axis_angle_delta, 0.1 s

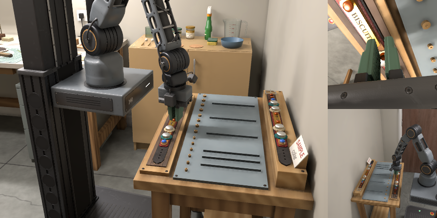R 366 -107 51, 1 9 -100, 99 -15 0, 10. Base. Camera 654 -1089 528, -29 87 -41, 95 32 -1

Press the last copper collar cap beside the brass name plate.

position: -1.1 1.2 -0.9; rotation: -0.99 0.11 0.06 4.4; gripper: 0.0
base: 0.0 0.0 0.0
